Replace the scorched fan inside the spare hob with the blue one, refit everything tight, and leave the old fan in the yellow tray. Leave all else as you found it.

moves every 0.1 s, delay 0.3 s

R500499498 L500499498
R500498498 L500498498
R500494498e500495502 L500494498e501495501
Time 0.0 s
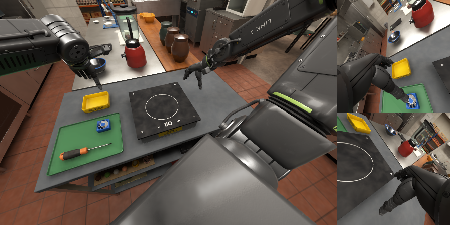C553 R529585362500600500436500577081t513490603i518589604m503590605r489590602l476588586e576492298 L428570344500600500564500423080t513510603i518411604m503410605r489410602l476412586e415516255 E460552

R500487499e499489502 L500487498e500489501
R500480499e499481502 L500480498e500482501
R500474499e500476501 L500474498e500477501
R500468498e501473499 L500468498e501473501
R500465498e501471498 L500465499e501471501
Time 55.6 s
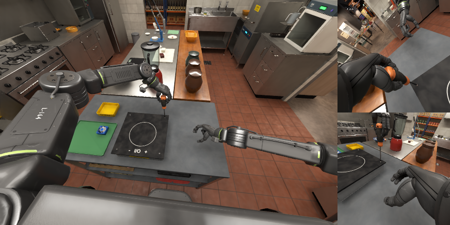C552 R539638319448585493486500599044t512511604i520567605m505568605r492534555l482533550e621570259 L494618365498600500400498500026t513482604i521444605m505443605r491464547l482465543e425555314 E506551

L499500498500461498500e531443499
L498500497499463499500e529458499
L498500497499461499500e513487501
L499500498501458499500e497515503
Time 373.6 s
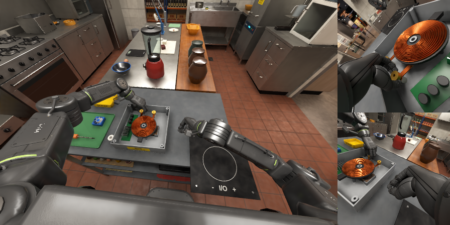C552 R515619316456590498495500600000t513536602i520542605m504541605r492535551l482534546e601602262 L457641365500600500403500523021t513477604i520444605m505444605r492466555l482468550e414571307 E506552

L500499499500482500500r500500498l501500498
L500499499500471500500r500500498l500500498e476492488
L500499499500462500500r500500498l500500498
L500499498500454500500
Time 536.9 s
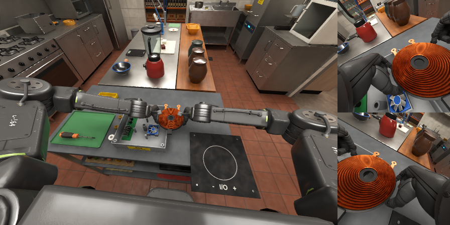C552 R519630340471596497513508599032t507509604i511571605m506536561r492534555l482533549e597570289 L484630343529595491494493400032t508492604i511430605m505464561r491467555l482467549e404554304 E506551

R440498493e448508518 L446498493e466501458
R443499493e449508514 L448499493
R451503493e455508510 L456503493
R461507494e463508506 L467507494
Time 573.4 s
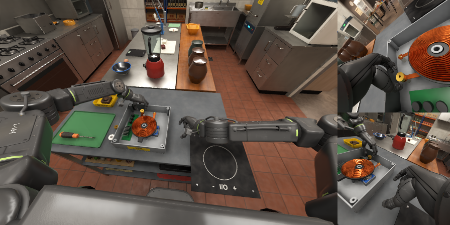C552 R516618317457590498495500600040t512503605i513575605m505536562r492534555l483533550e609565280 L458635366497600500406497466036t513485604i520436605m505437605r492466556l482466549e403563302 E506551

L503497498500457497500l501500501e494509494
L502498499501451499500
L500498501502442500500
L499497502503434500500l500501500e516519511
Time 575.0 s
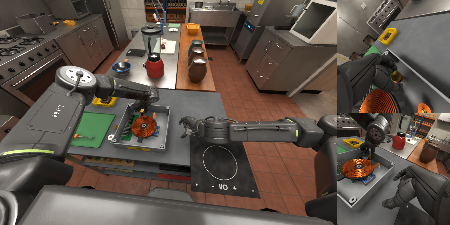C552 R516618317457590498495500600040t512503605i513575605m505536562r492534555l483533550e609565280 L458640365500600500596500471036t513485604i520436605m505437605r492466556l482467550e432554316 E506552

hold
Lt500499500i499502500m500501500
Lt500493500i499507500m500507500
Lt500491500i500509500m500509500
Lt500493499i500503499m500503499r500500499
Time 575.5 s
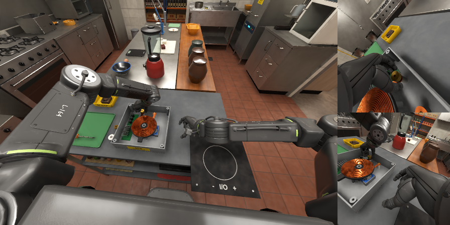C552 R516618317457590498495500600040t512503605i513575605m505536562r492534556l483533550e609565280 L458640365500600500597500475036t513485604i520436605m505437605r492466556l482467550e435553317 E506552

Lt500499500i500502500m500502500r500500499
Li500502500m500502500
Lt501492498i500505499m500505499l500500499
Lt501483495i499509497m500508497r500500498l500500498
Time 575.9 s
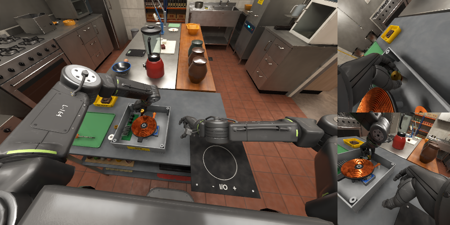C552 R516618317457590498495500600040t512503605i513575605m505536562r492534556l483533550e609565280 L458640365500600500597500475022t513478604i520443605m505443605r492466555l482467550e435553317 E506552

Lt502478493i498510497m500510496l501500498
L500499499500505500500t502480493r500500498l501499498
L500499499500513500500t501484495i499508498m499508497r500500498l501499498
L499499499500524500500t500488496i500507498m499507497r500500498
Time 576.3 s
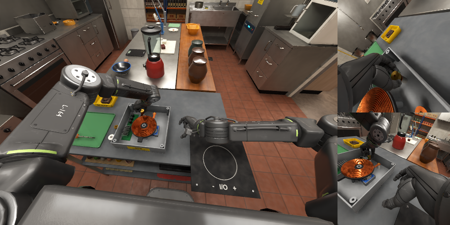C552 R516618317457590498495500600040t512503605i513575605m505536562r492534555l483533550e609565280 L458640365500600500597500475018t513476604i520446605m505445605r492466554l482467549e435553317 E506552

L499499499500534500500r500500498l500500498
L499499499500542500500t500487496i499507498m500507498r500500498l500500498
L499499498500547500500t500485495r500500498e465494490
Re500501500 L500499498500550499500t501482494i499507498m500507497r500500498l500500498e455506485
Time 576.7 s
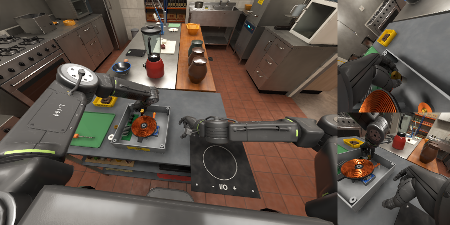C552 R516618317456590498495500600040t512503605i513575605m505536562r492534555l483533550e609565280 L458640365500600500592500460018t513476604i520446605m505445604r492466552l483466546e433552316 E506551

Re500501500 L500499498500551499500t501480493i499508497m500509496r500499498l500499498e448517479
L499499499501552499500i499509497e448520476
L499499499501552500500t501479493i498510497m500510496e453515475
Re498497502 L499499499501553500500r500499499l500499499
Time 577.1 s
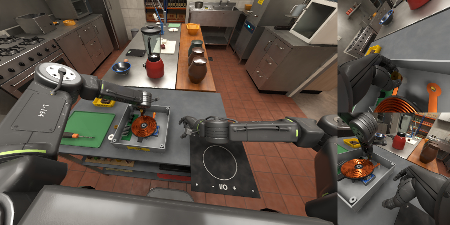C552 R516618317456590498495500600040t512503605i513575605m505536562r492534556l483533550e609565280 L458640365500600499560499420017t513476604i520447605m505446605r492466549l482466544e423550314 E506551

L499499499501553500500e469505480
L499499499501553500500e474502482
L499499499500552499500e483502488
L499500500500548499500t499480493r499499499e491497493
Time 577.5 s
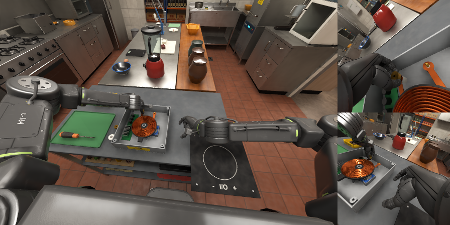C552 R516618317456590498495500600040t512503605i513575605m505536562r492534555l483533550e609565280 L458641365499600499506499400017t513476604i520447605m505446604r492465548l482465543e408555307 E506552

L500500500500542499500e500494501
L499500501501537499500i498513496e503497503
L500499502501535500500e498514497
L499499502501537500500
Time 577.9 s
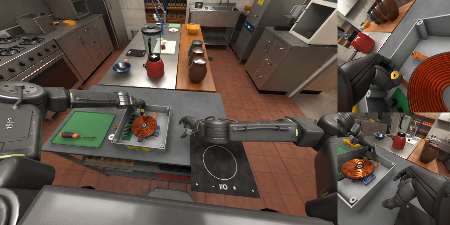C552 R516618317457590498495500600040t512503605i513575605m505536562r492534555l483533550e609565281 L458641365499600499452499412017t514475604i520445605m504445605r492464547l482465542e402556302 E506552

L499499501500541499500i499510497
L499499501500546498500
L499499500500549497500
L500499500500550497500
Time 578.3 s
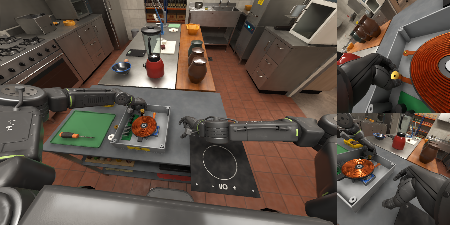C552 R516618318456590498495500600040t512503605i513575605m505536562r492534555l483533550e609565281 L458641365498600500422498438017t514476604i520447605m505446605r491464547l482465542e401557302 E506551

L500499500500549498500
L500499500499543498500t497480492e537511519
L500499500499535499500
L501498500499522499500
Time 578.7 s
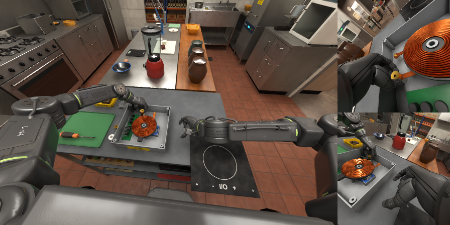C552 R516618318457590498495500600040t512503605i513575605m505536562r492534555l483533550e609565281 L458641365499600500401499486017t514476604i521447605m505446605r491464547l482465542e404568302 E506551

L501498500500512499500t498486496i498507498m500507498
Lt500496499i499502499m500502499
Lt501501500i500499500m500499500
L501499500500500500500i500499500
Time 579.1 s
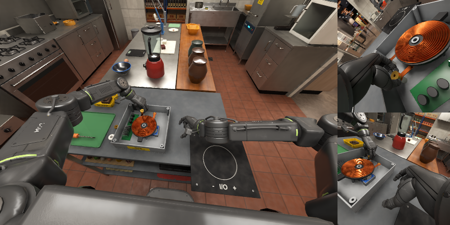C552 R516618317457590498495500600040t512503605i513575605m505536562r492534556l483533550e609565281 L458641365500600500402500522017t513476604i521447605m505446605r491464547l482465542e414571307 E506552

Lt500502500i500498500m500499500
Lt499502500i500498500m500498500
Lt499506500i500493500m500494500r500500501l500500501
Lt499508500i500492500m500493500r500501503l500501503
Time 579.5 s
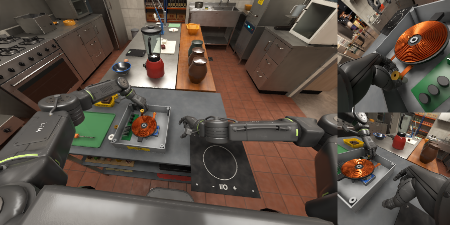C552 R516618317457590498495500600040t512503605i513575605m505536562r492534556l483533550e609565280 L458640365500600500403500525021t515478604i521444605m505444605r491464547l482465542e415571308 E506552

Lt499506500i499494500l501502505
Lt499503500r500502506l500501503
L500498499500497500500r500500504l501502503
L500493499500488500500r500500503l501501503e489492497
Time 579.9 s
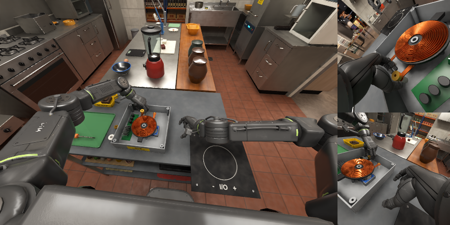C552 R516618317457590498495500600040t512503605i513575605m505536562r492534556l483533550e609565280 L458640365500600500403500525033t513484604i521437606m505438605r491465549l481465544e415571308 E506551

L500487499500476500500r500500502
L499483498500459501500r500500502
L499482498500446500500l500500501
L500484498500442499500r500500501l500500501e466469482
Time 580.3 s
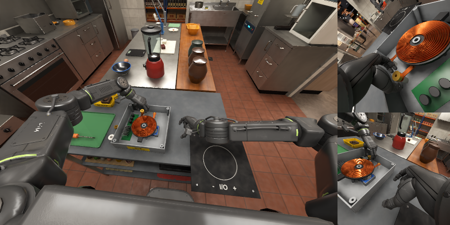C552 R516618317457590498495500600040t512503605i513575605m505536562r492534555l483533550e609565280 L458639365500600500402500518036t513486604i520436605m505437605r491466553l482467548e414570307 E506552

L501488498501444498500
L502492498501448498500
L502495497501453498500e497467501
Re500500500 L503496496500457498500e498486499
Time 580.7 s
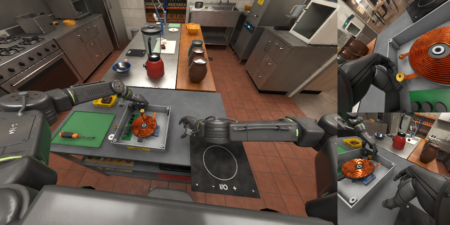C552 R516618317457590498495500600040t512503605i513575605m505536562r492534556l483533550e609565280 L458635366498600500407498463036t513486604i520436605m505437605r491466555l482468550e402563301 E506552

L503497497500458498500e495507495
L502498499501452499500
L500498501502442499500
L500497503503434500500e516520511
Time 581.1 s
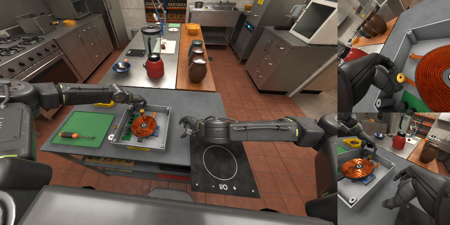C552 R516618317456590498495500600040t512503605i513575605m505536562r492534555l483533550e609565280 L458634365498600499438498422036t513486604i520436605m505437605r491466555l482468550e399552300 E506551

L500497503503429500500e528512520
L501499502503428500500e540508527
L501503500502428501500e551497532
L501508499501429501500e563488535
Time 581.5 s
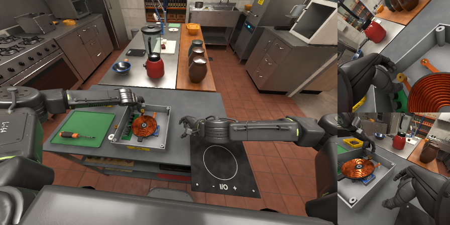C552 R516617317457590498495500600040t512503605i513575605m505536562r492534555l483533550e609565281 L458633365500600498495498400036t513486604i520436605m505437605r491466555l482468550e400558300 E506552

L500512499500430502500e573478534
L499513499500437502500e572480528
L499513500500448502500e562488519
L500509500501465502500e544497511
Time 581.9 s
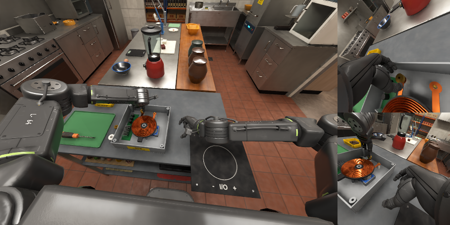C552 R516618317457590498495500600040t512503605i513575605m505536562r492534555l483533550e609565280 L458636365502600499567498426036t513486604i520436605m505437605r491466555l482468550e413558309 E506551

hold
L499502499500492501500
L499500499500497500500
hold
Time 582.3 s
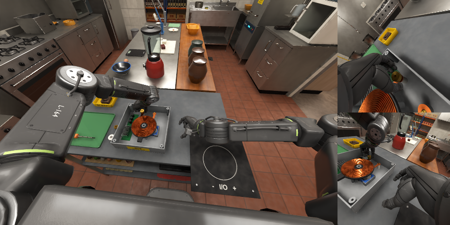C552 R516618317457590498495500600040t512503605i513575605m505536562r492534556l483533550e609565280 L458640365500600500596500471036t513486604i520436605m505437605r491466555l482468550e432554316 E506552

hold
Lt500499500i500502500m500501500
Lt500493500i500508500m500507500
Lt500488500i500511500m500511500
Lt500495499i500502499m500502499
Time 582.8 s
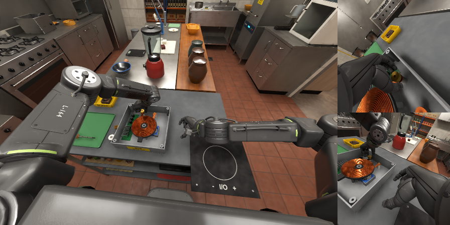C552 R516618317457590498495500600040t512503605i513575605m505536562r492534555l483533550e609565280 L458641365500600500597500475036t513485604i520436605m505437605r491466555l482468550e435554317 E506552

Lt500501500i500502500m500501500
Lt500499500i500502500m500501500
Lt501490498i499508499m500507499r500500499l500499499
Lt502481495i499511497m500510497r500500497l501500498
